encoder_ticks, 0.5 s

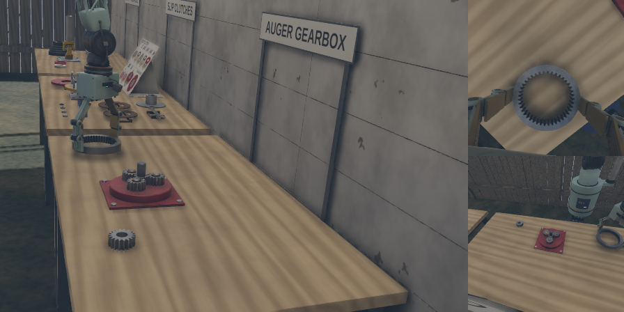R joints -17 38 129 1 13 64, 585 174 31, 0 0 -100, -74 -67 0, 158. Torso joints 105. Camera 393 -1559 546, 35 89 -29, 93 -34 10
1851,2478,3521,2058,2193,2779,158,105

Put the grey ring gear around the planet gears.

1879,2462,3522,2056,2206,2754,149,105
